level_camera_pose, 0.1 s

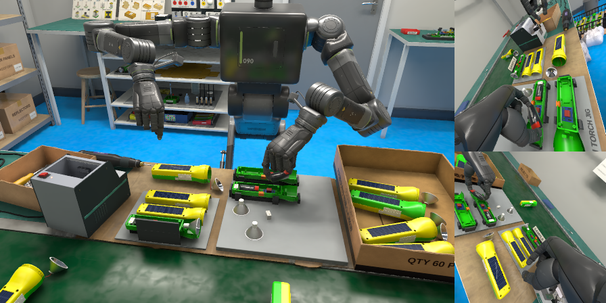R -186 408 815, 0 100 0, 33 0 -94, 5, tips 15 33 125, 16 61 126, 7 44 74, -10 40 66, -21 39 60. L 141 489 741, 0 100 -1, 90 0 44, 31, tips 15 -15 124, 15 -77 125, 6 -45 62, -10 -43 56, -22 -41 51. Camera 1322, 0 50 87, 100 -1 0
R453602454500600500533500406005t500500500i500500500m500500500r500500500l500500500 L535622435500600499590500544031t500500500i500500500m500500500r500500500l500500500

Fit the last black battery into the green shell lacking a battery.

R453602454500600500533500406004r500500499 L526623446499600499600501507016t501488499i501512499
